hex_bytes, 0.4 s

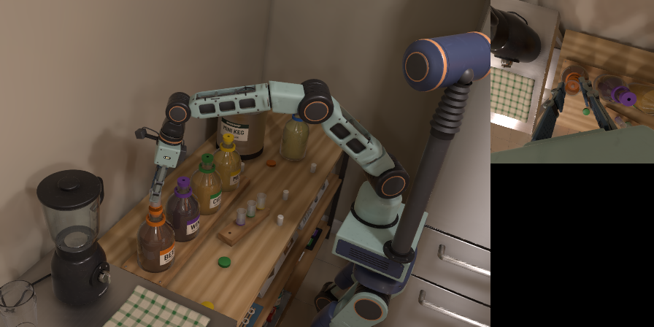R -175 916 1167, -22 97 -3, -9 1 100, 33. Base. Camera 1219, 5 56 82, 100 -9 0

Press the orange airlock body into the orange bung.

8128047827FD8047F8AB9800800800
